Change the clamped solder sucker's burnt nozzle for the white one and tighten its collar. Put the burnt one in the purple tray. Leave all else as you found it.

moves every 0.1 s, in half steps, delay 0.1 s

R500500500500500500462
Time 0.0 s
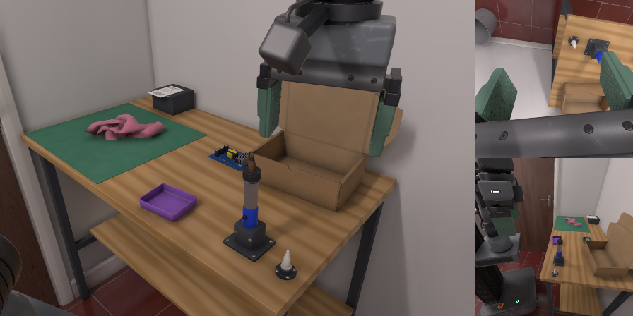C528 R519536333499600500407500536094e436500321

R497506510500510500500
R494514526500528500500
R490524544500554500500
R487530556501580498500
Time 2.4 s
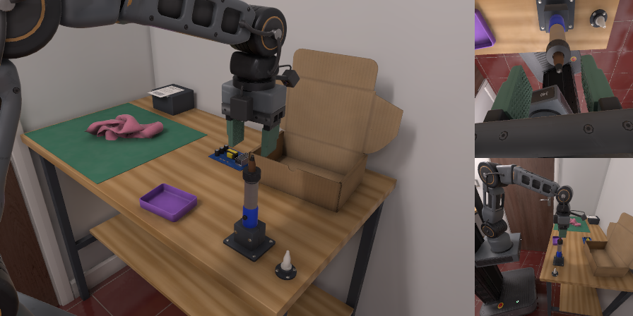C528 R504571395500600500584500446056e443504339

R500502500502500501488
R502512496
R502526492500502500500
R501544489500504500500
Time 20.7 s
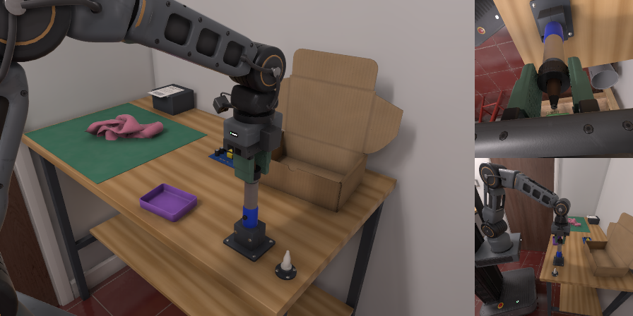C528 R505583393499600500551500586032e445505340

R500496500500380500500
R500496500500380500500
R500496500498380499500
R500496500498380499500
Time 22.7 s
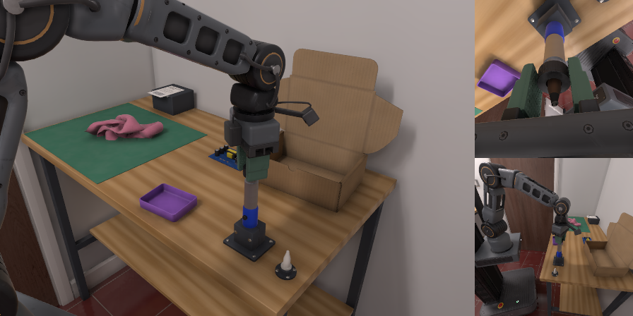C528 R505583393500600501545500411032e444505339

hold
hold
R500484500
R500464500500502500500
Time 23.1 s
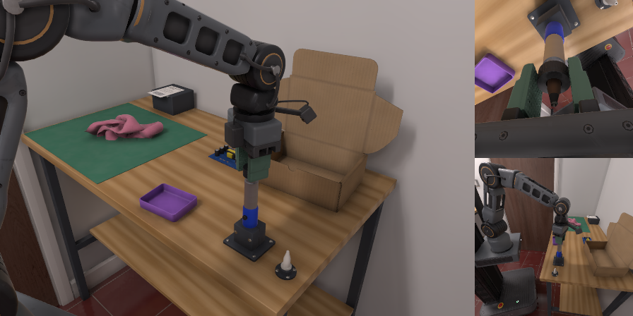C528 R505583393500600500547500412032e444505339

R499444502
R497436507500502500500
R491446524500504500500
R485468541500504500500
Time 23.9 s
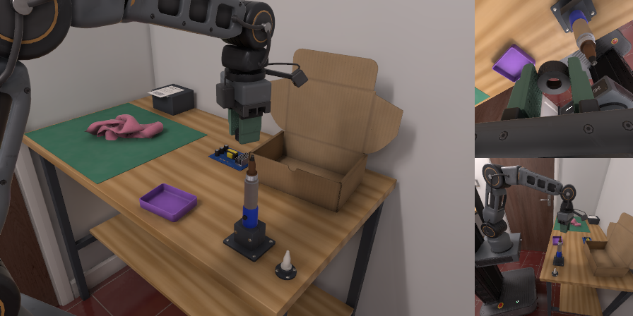C528 R499572408501600500543500410032e444507346

R483588554
R487596540502504501500
R492600527502504501500
R493604519500506500500
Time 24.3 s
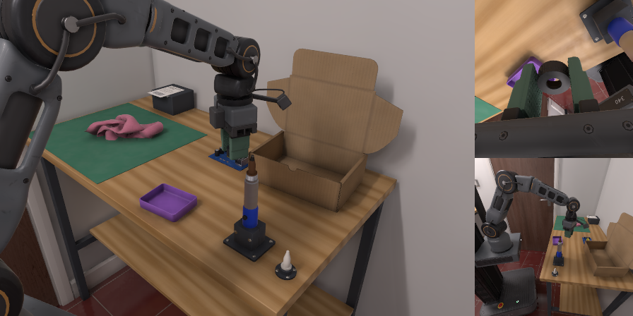C528 R496591418500600500540500408032e448513355

R495606515
R497604510500504500500
R500594504
R499580502
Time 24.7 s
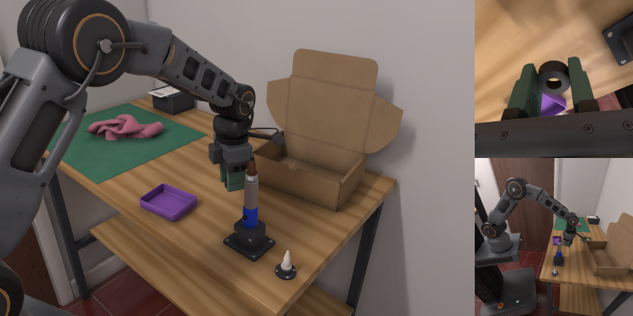C528 R495613421500600499536499407032e453520363

R499558502
R500536500
R500516500
hold
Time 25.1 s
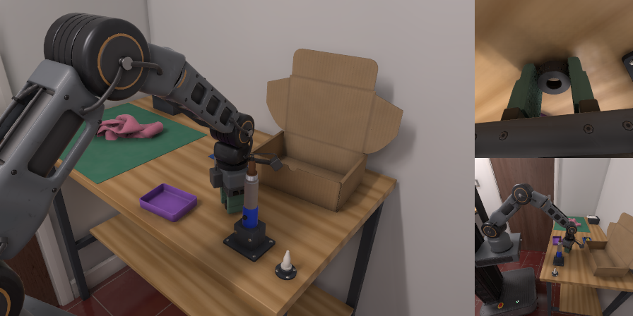C528 R495624421500600500536500407032e455524366

hold
R500502500500502500512
hold
hold
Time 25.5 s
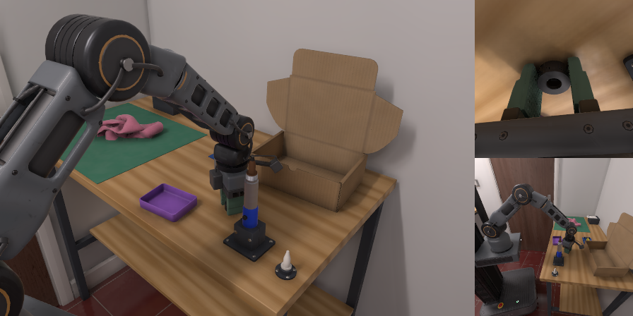C528 R495624421500600500536500407032e455524366

hold
R500498500
hold
hold
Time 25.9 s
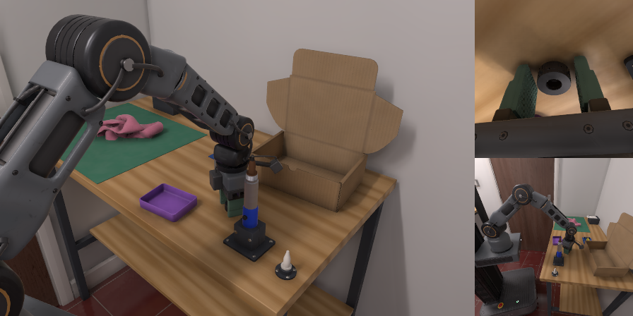C528 R495624421500600500536500407044e455524366

hold
R500482500
R500460500
R501432498
R502412496500502500500
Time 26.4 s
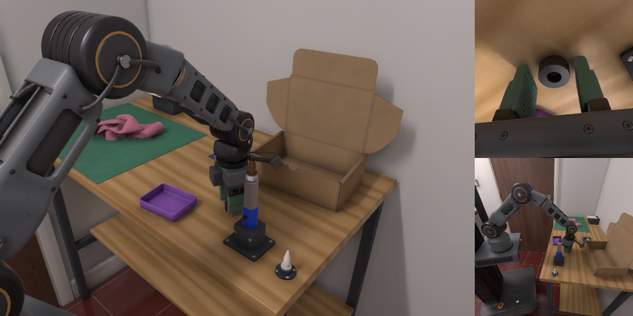C528 R495619421500600500536500407044e453521363

R502396492
R503390488500502500500
R506388483500504500500
R507390477500504500482
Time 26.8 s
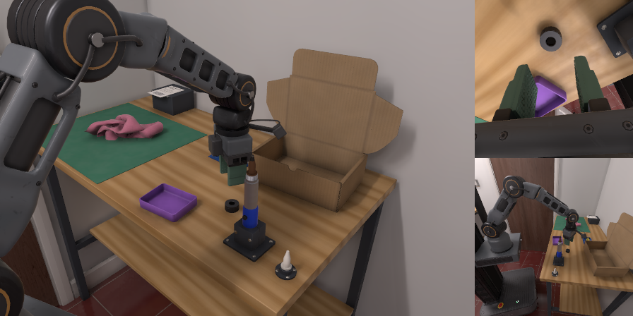C528 R495597420500600500534500406044e448513355

R510394465
R516400452500502500500
R523416433
R526434422499504502500
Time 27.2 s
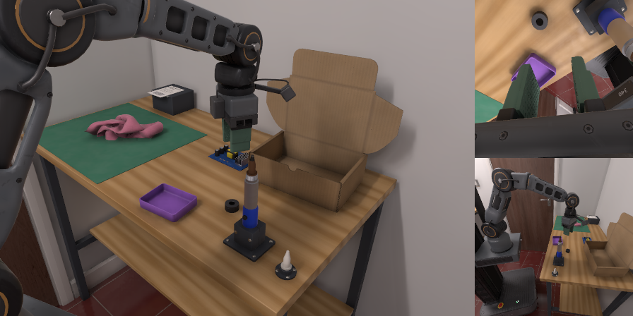C528 R498575411501600501532501405029e444507345

R527466420
R526496428498502499500
R518532449498502499500
R509554471
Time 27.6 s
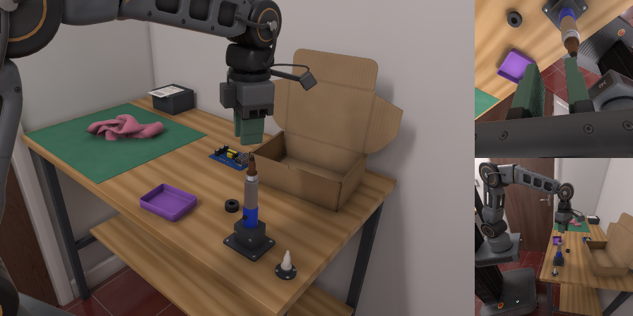C528 R504569395500600501530500405026e442504338

R505560489
R504546497
R500528500
R500512500500500500474
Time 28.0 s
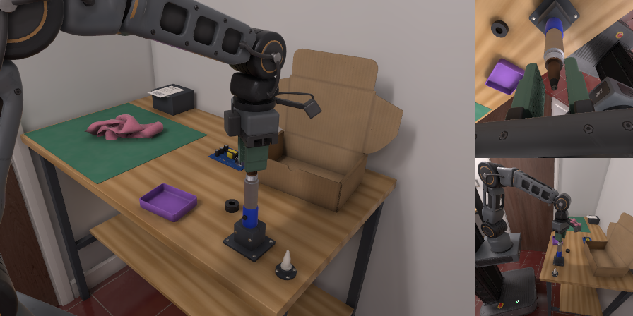C528 R505580393500600500530500405026e444505339

hold
hold
R500500500
hold
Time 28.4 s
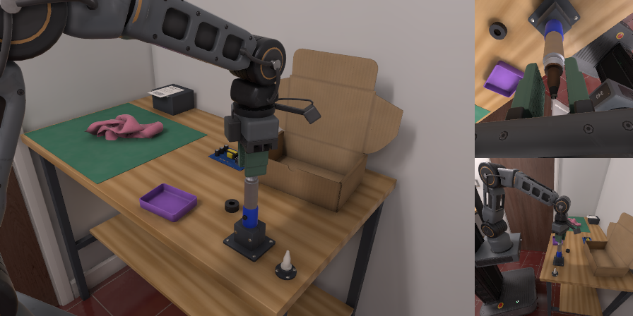C528 R505581393500600500530500405021e444505339

hold
hold
hold
hold
R499482502
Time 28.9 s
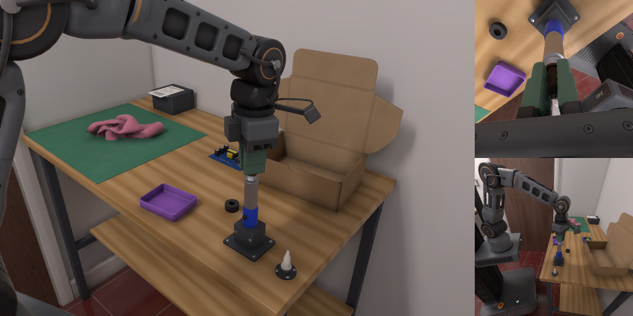C528 R505581393500600500530500405011e444505339

R496464503
R484464510
R468482520500502500500
R451512534500504500500
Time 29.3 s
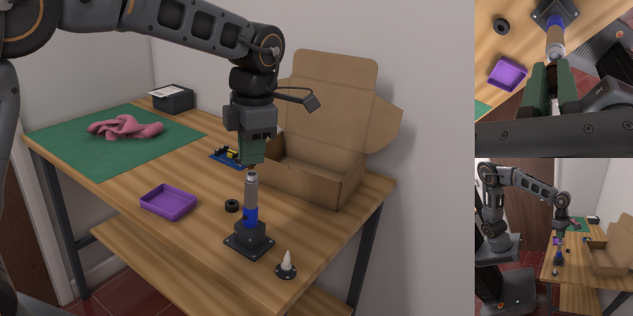C528 R502575394500600500530500405011e441504338

R435538544
R423554550500502500500
R420562552502504501500
R420564552502504501500
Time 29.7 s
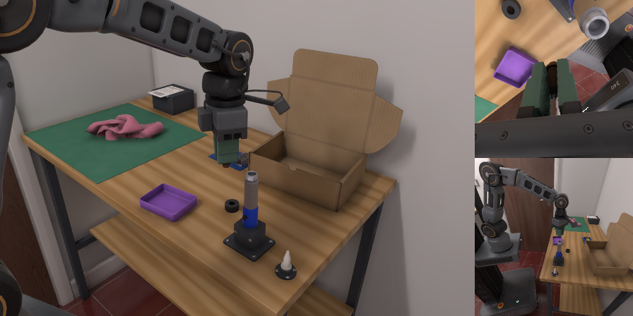C528 R488583404500600500528500404011e438504342

R420564552500504500500
R419564554
R421564553502502501500
R428564550502502501500
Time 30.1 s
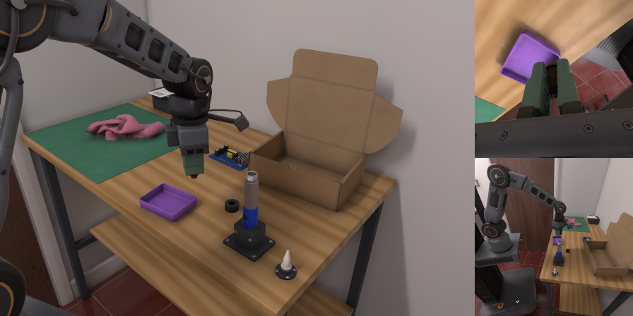C528 R471597415501600500525499403011e436506350

R435564544502502501500
R455554529
R477542516500502500500
R493522505
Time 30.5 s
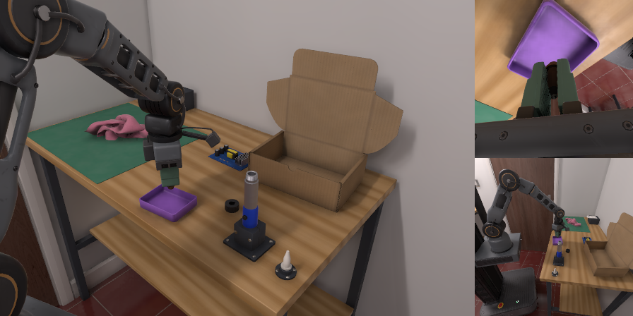C528 R459609422501600500524500403011e435510358

hold
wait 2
R500500500
hold
R504504497
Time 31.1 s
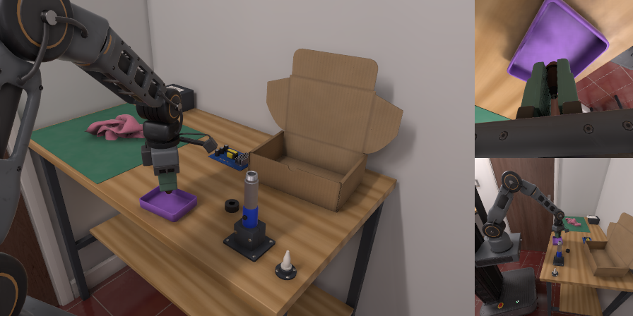C528 R459611423501600500523500403011e435511358

R509510495
R510522494
R504534495
R501536498
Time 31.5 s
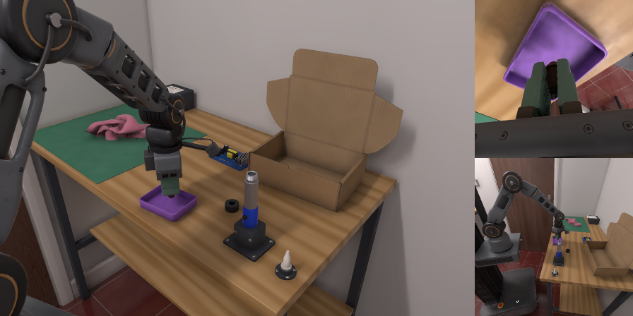C528 R460616422501600500523500403011e436512360

R500530500
R502518501502500501500
hold
R500502500
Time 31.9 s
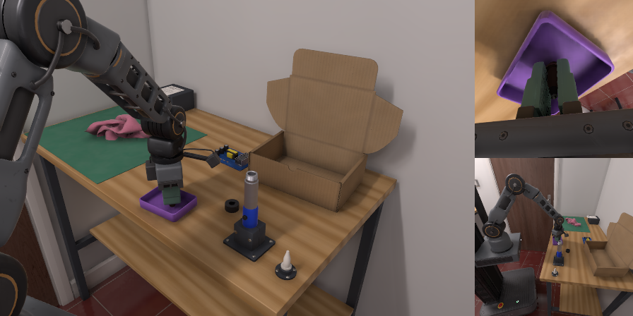C528 R460620422500600501523500403011e437513362

hold
hold
R500502500500500500517
hold
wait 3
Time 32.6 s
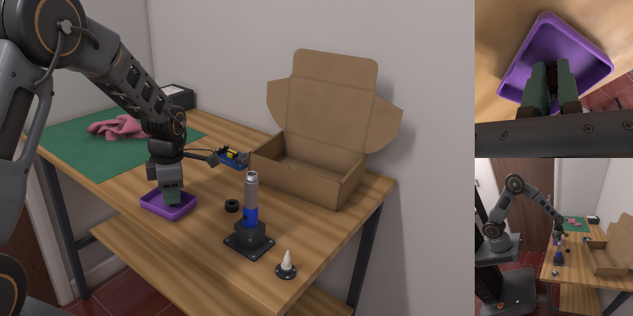C528 R460620422500600500523500403021e437514362

hold
hold
hold
R500482500500502500500
R501462498500504500500
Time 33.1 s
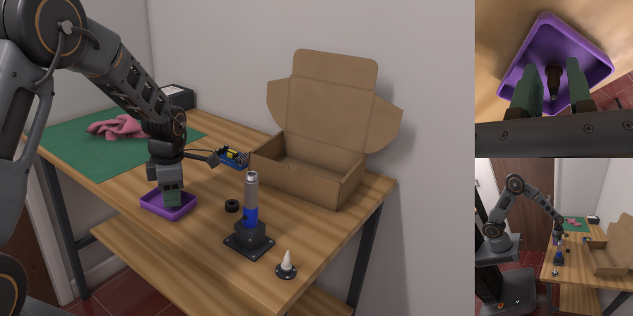C528 R460619422500600500523500403028e437513361

R508444493500506500500
R521434484500506500504
R541426469500508500500
R559424455500512500500
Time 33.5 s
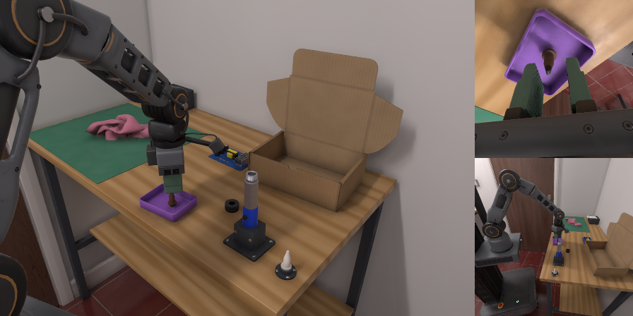C528 R465606418500600501518501402029e436508353

R567426448499514502500
R571430445497512501500
R571430445498512499500
R571430445500512500500
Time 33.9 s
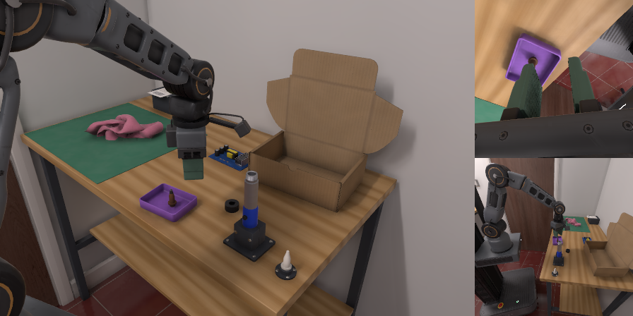C528 R479590407500600500509500400032e437504343

R571432443500512500500
R577438441498512499500
R580448439498514499500
R584462436498514499500
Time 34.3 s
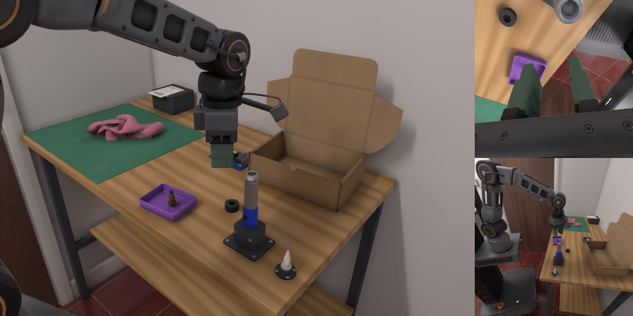C528 R495577395500600500499500400032e438502336

R587484433498512499500
R587508433500512500500
R580538439500512500500
R572562446498512499500
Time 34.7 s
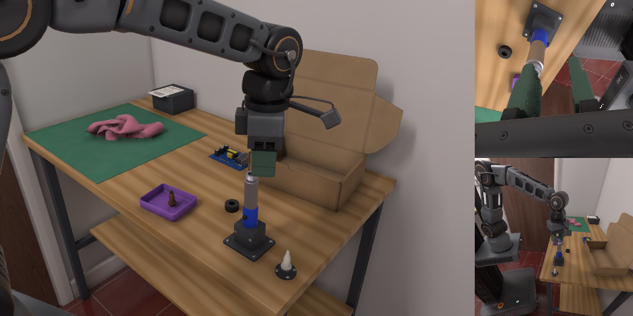C528 R513578381499600501490501400032e445504335

R558584457498512499500
R544598468501512498500
R527604480501510498500
R516600490499508497500
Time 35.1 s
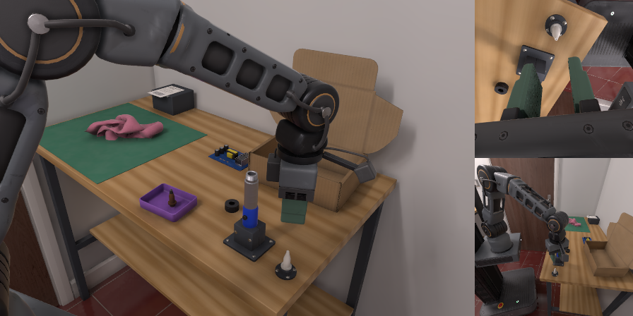C528 R523597373500600501482501402032e456509337

R506578496498506499500
R503552499500504500500
R500526500
hold
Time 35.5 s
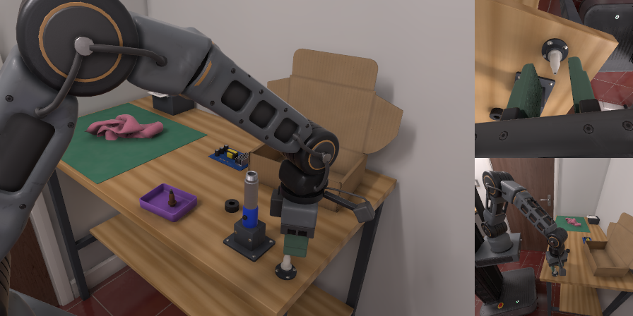C528 R524609373500600500479500402032e461513339

hold
hold
R494508504500500500494
R487520505
R485534504
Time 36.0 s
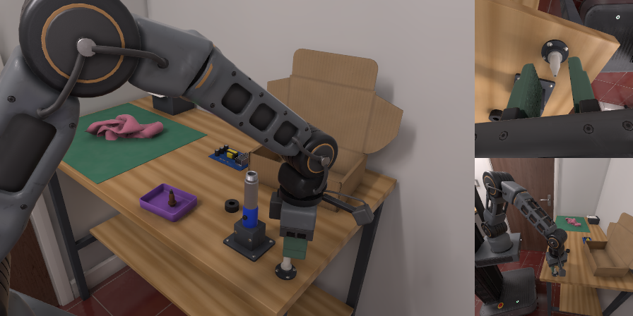C528 R523610373500600500479500402032e461513340

R488542503
R493538501
R497530501
R500518500
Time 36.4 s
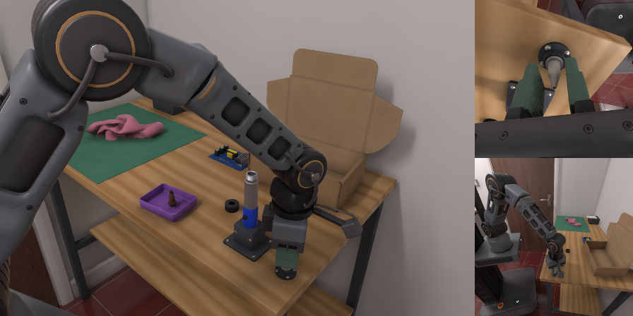C528 R521618374500600500479500402026e463515342

R500510500500500500474
hold
hold
hold
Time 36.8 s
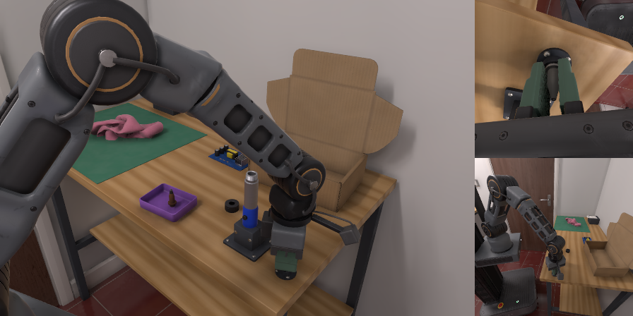C528 R521620374500600500479500402011e464515342

hold
R500482500500498500500
R500462500500496500500
R500436500500494500500
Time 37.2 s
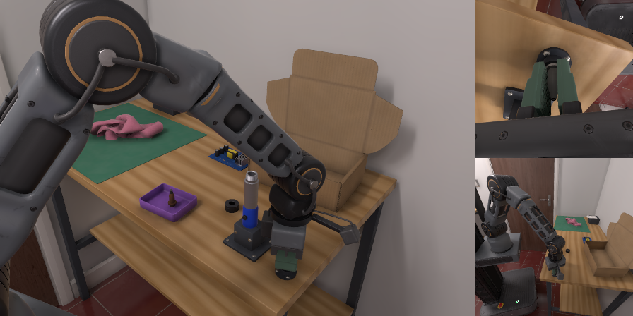C528 R521616374500600500480500402011e462514341

R500418500500492500500
R496402503500490500500
R492398507500488500500
R482400520500488500500
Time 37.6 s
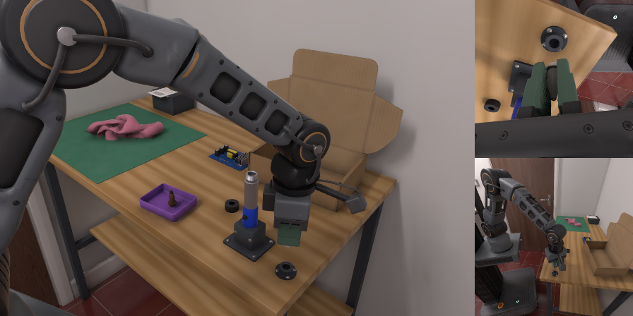C528 R520597374500600500487500401011e454508337

R471406533500486500500
R460416547499484502500
R454428555499484502500
R450444558500486500500
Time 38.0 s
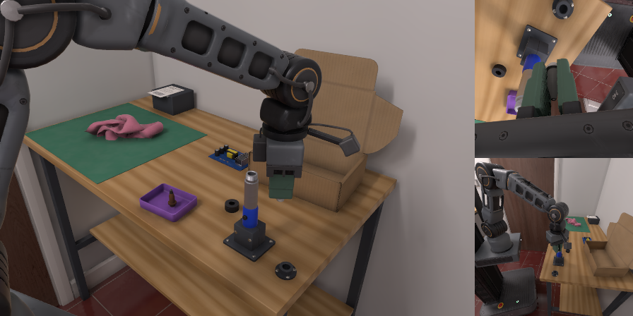C528 R514580382500600500497500400011e446504336

R453460553500488500500
R465484541500490500500
R479506525502492501500
R490524511502494501500
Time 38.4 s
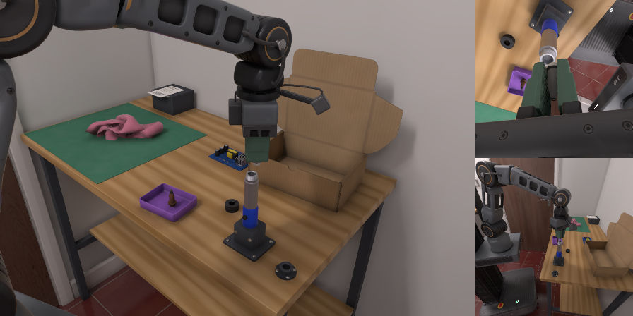C528 R505574392501600500505500400011e442504338

R498528504500496500500
R501520503
R500508500
hold
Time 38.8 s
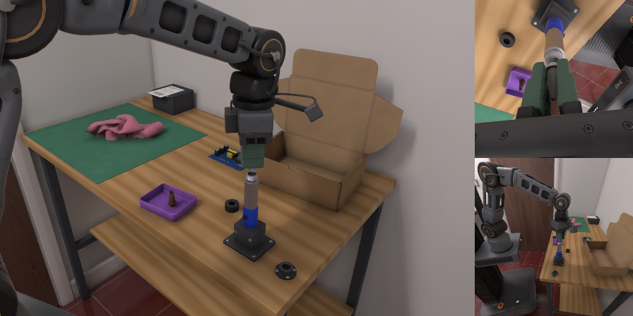C528 R505578393500600500508500400011e443504339

hold
hold
R500504500
R500510500
R500512500
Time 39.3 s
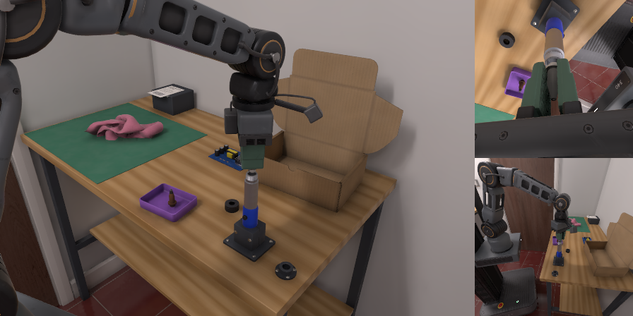C528 R504579393500600500508500400011e443504339

R500512500
R500512500
R500508500
hold
